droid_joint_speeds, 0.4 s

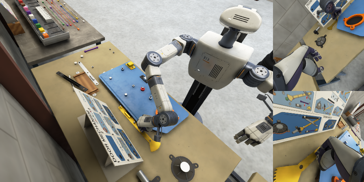R joints 95 9 -108 68 73 -100 130, 640 -106 16, -1 0 -100, 31 -95 0, 0, tips 21 44 81, 17 48 124, 6 44 74, -10 40 66, -22 39 60. L joints 73 87 -53 132 90 -71 21, 418 300 165, 0 0 -100, -91 42 0, 27, tips 15 -26 124, 24 -67 126, 6 -67 125, -10 -40 66, -21 -39 59. Torso joints 616. Base. Camera 979 69 826, -52 -37 -77, -64 77 6

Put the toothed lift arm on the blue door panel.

[-0.06, -0.24, 0.02, -0.49, -0.03, 0.06, -0.24, 1.00, 0.000, 0.000, 0.000, 0.000, 0.000, 0.000, 0.000, 0.000, 0.000, 0.000, 0.000, 0.000, 0.000, 0.000, 0.000, 0.00, 0.00, 0.00, 0.00, 0.00, 0.00, 0.00, 0.72, 0.000, 0.000, 0.000, 0.000, 0.000, 0.000, 0.000, 0.000, 0.000, 0.000, 0.000, 0.000, 0.000, 0.000, 0.000, 0.000, 0.000, 0.000, 0.000]
